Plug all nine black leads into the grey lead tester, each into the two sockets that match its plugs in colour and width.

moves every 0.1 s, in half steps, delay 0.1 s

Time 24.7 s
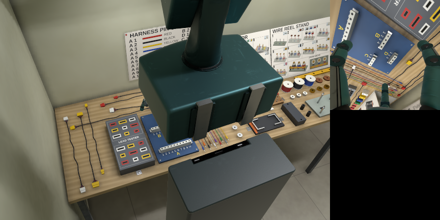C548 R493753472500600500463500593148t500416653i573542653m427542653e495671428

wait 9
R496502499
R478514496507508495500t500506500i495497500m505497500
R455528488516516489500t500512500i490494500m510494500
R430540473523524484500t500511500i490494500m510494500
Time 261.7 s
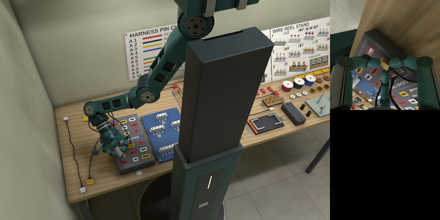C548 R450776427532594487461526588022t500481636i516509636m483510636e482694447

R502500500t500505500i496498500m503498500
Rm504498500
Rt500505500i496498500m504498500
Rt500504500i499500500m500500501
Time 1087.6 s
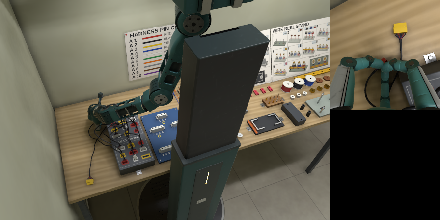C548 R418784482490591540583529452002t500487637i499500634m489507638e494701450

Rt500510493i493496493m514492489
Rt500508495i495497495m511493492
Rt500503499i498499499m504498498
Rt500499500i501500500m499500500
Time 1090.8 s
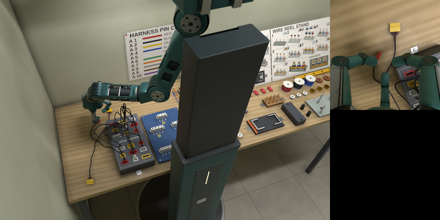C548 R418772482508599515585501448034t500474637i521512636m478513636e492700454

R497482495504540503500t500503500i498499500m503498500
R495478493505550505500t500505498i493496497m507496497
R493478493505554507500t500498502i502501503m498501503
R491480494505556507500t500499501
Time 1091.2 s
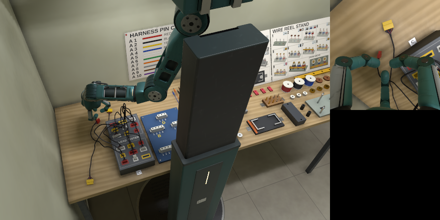C548 R418769482510598514567504426021t500480635i516509634m484509634e489699453

R489484494505556507500t500498502
R487484496507556507500
R487482496509554508500
R486480497510554510500
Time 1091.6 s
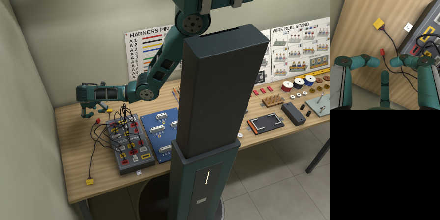C548 R416765480510598514531511405025t500479636i518510637m482510637e480695452

R488480498510554510500
R490478500513554508500
R491474504517552509500
R493470505519550510500
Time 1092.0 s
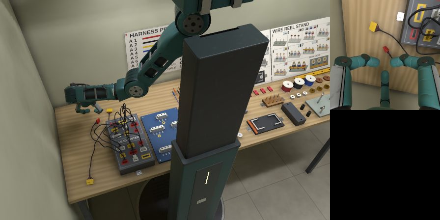C548 R413760480509598519489520403026t500479637i518510637m482511637e469689451

R495472505517542507500
R497478504513530504500
R500488502508516501500
hold
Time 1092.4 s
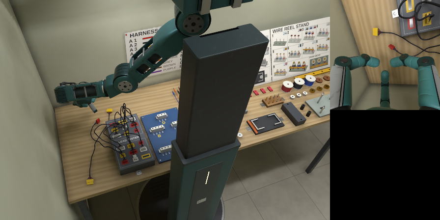C548 R412755481511595528459530414026t500479637i518510637m482511637e461683450

hold
hold
hold
R500508500e502510500
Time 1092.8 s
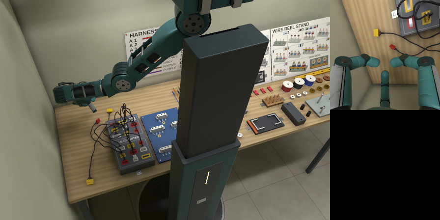C548 R412754481511595529457531415026t500479637i518510637m482511637e460682450

R500522500e502524500
R502538500e502538500
R500550500e498540500
R500554500e494540501
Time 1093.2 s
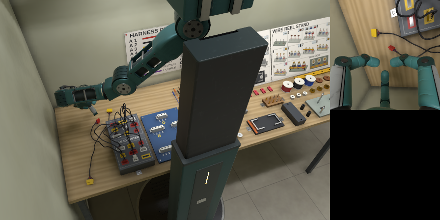C548 R412760481511595529457531415026t500479637i518510637m482511637e460686450

R498550500e496540501
R498546500e500542500
R500542500e502544500
R500538500e504544501
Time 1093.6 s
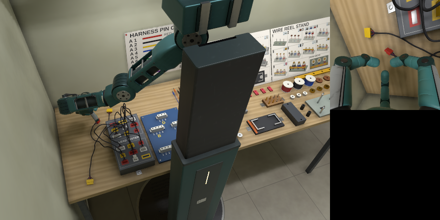C548 R412771481511595529457531415026t500479637i518510637m482511637e459695450

R500528500e510550502
hold
hold
hold
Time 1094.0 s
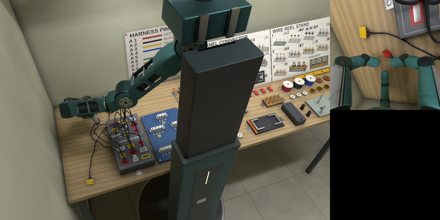C548 R412776481511595529457531415026t500479637i518510637m482511637e460705450

R502502500
hold
R500504502
R503514505
R509524506498500502500
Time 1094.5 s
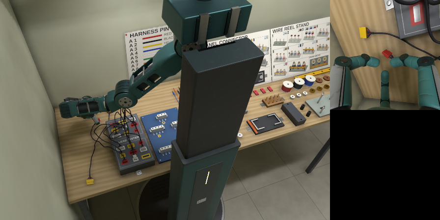C548 R412776482511595529457531415026t500479637i518510637m482511637e460704450

R513528508
R513528508500502502500
R509524508
R505518505
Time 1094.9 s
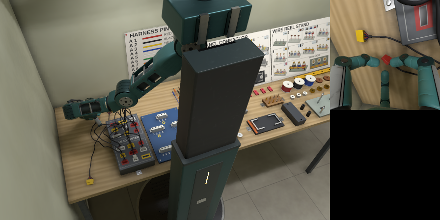C548 R414782483511595528456530415026t500479637i518510637m482511637e460704451

R503514505
R504508503
hold
hold
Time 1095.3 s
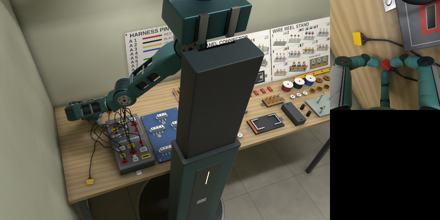C548 R415785484511595528456530415026t500479637i518510637m482511637e459703451

R500500500
hold
Rt500504500i497498500m503499500
Rt500506500i495497500m504497500
Rm505497500
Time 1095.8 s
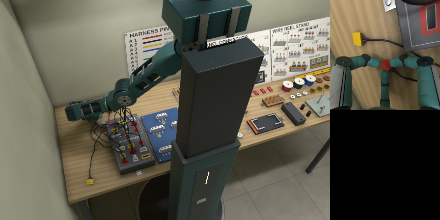C548 R415785484510595528456530415022t500481637i517510637m483510637e459703451

Rt500504500i495497500m505497500
Rt500504500i495497500m505497500
Rt500502500i499500500m502499500
Rt500502497i495497495m505497496
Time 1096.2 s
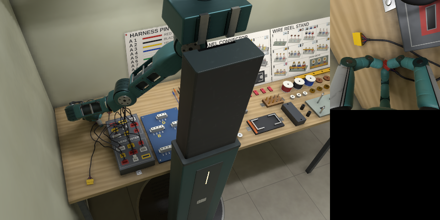C548 R415785484510595528456530415011t500486637i512507638m488507637e459703451

Rt500506494i490494491m509495492
Rt500508493i486492488m513493489
Rt500506496
Rt500502499
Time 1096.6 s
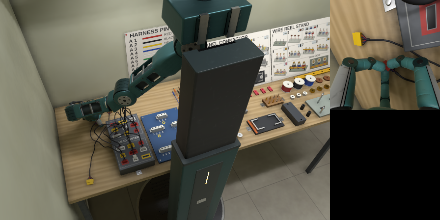C548 R415785484510595528456530415006t500493631i512507637m488507636e459703451

hold
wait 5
R500494500498498500500
R500488502496496501500
R501484508489488504500
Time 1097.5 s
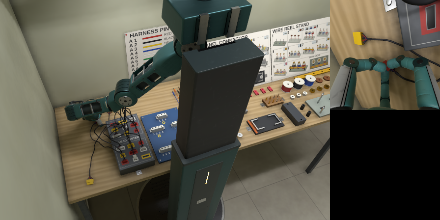C548 R415784484510596527457529414006t500494630i512507637m488507636e460704451

R503482515483476505500
R509478520479464506500
R514476523476456508500
R519474528476450508500
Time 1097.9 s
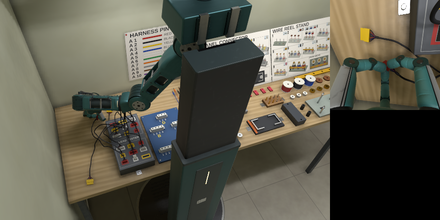C548 R416780487502599515475515404006t500494630i512507637m488507636e473714454

R523474531479448506500
R525478529479446504500
R525486529477446506500
R519498528476446508500
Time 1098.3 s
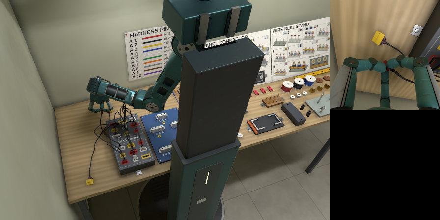C548 R421775493495600496514497401006t500494630i512507637m488507636e488720458

R514512525478448510500
R506534513474454511500
R496548501472464511500
R491538496477478512500
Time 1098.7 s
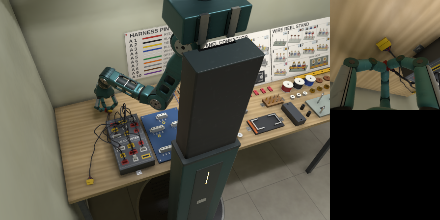C548 R423780496493597475549481415006t500494630i512507637m488507636e493722463

R493522495488490510500
R497510495495498505500
hold
hold
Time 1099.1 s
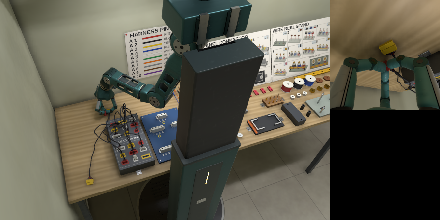C548 R422784495490593466556477420006t500494630i512507637m488507636e493721465

hold
hold
hold
hold
hold
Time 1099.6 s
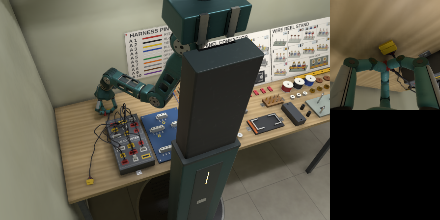C548 R422784495490594466555477420006t500494630i512507637m488507636e493721465

R500502500t500499501i488493490m511493491
Rt500493503i495497494m504497495
R500502500t500485505i505503498m494503499
Rt500483505i510506500m490506500
Rt500488503i511507502m488507502
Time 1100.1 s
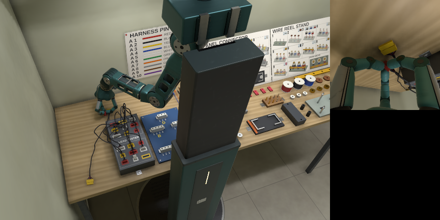C548 R421784495490594466555477420012t500486634i512507635m488507635e493721465

Ri507504501m493504501
hold
hold
hold
